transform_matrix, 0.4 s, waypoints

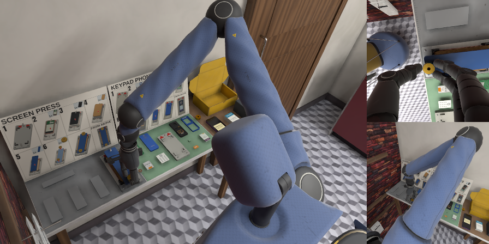R 582 -14 64, 0 0 -100, 97 -25 0, 25, tips 0 -24 176, 15 23 178, -15 23 178. Base. Camera -37 348 1057, 51 -52 -69, -64 -76 9
matrix: 0.250 0.968 0.003 0.582 0.968 -0.250 -0.001 -0.014 -0.001 0.003 -1.000 0.064; gripper: 0.025; thumb: 0.000 -0.024 0.176; index: 0.015 0.023 0.178; middle: -0.015 0.023 0.178
base: 0.000 0.000 0.000

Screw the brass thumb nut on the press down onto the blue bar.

matrix: 0.017 1.000 0.001 0.582 1.000 -0.017 0.000 -0.014 0.000 0.001 -1.000 0.065; gripper: 0.021; thumb: 0.000 -0.024 0.177; index: 0.015 0.018 0.178; middle: -0.015 0.022 0.178
